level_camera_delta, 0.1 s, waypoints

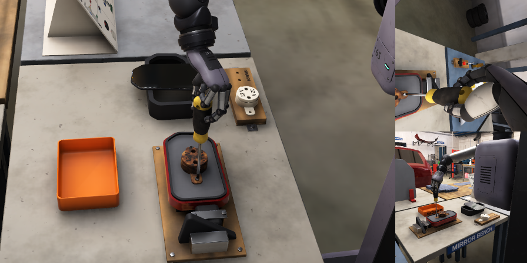R 54 737 878, -22 96 -19, 70 2 -72, 26, tips 13 17 104, 20 55 105, 5 56 104, -8 36 46. Base. Camera 969, 4 67 74, 100 -6 0

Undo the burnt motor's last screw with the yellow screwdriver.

R500506503501441501485t503528491i498488496m499489496r500500500 B500500500
